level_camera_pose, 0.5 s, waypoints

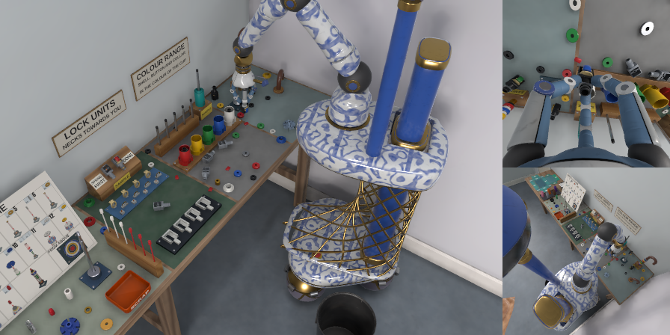R -30 1235 1554, 0 100 0, -82 0 -58, 19, tips 0 -17 147, 14 9 147, -16 8 147. Base. Camera 1376, 0 72 69, 100 0 0
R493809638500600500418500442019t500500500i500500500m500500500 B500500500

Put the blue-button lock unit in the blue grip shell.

R470808631499600500420499440004t500510496i488492494m513493493
